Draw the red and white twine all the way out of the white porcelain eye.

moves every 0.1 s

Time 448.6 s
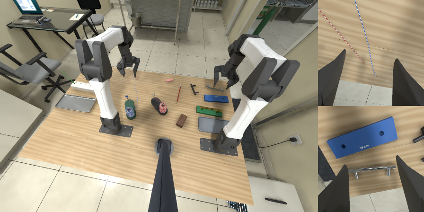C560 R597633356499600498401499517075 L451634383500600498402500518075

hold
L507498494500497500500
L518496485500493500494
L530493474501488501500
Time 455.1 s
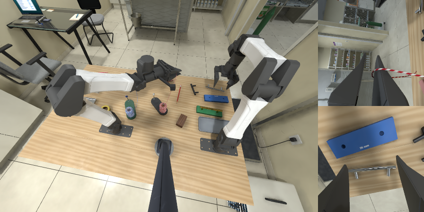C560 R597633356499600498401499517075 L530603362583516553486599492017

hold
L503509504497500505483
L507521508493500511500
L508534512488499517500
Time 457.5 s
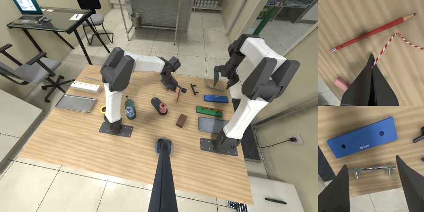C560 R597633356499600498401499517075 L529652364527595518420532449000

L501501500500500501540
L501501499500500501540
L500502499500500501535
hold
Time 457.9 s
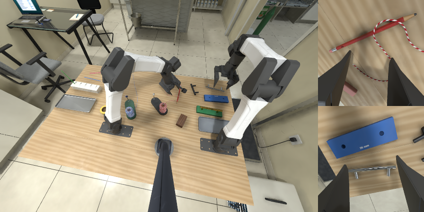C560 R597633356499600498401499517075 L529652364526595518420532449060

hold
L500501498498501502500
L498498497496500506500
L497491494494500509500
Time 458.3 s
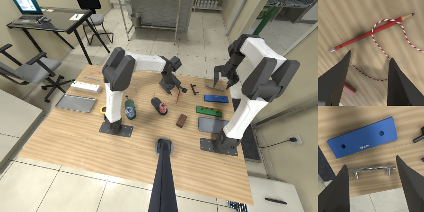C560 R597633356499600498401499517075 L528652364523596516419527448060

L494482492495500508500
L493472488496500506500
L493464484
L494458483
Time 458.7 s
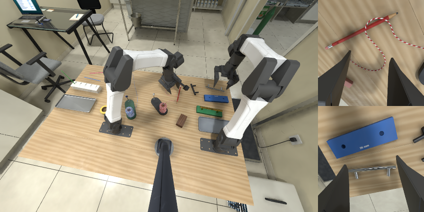C560 R597633356499600498401499517075 L526643360515598511417519447060

L495456484
L497463488
L499476493
hold
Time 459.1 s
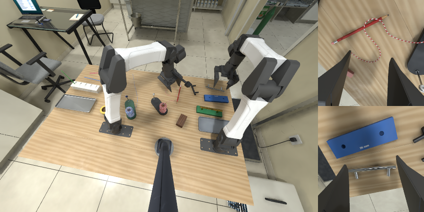C560 R597633356499600498401499517075 L525633356516598511417519447060

hold
L500496499
hold
hold
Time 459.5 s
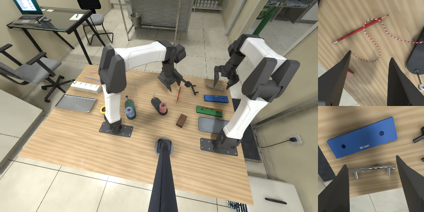C560 R597633356499600498401499517075 L525632356516598511417519447060

hold
hold
hold
hold
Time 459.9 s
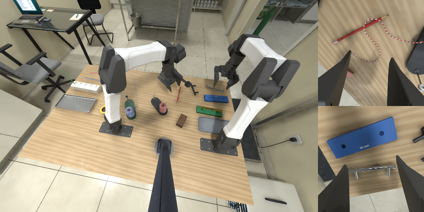C560 R597633356499600498401499517075 L525632356516598511417519447060

done
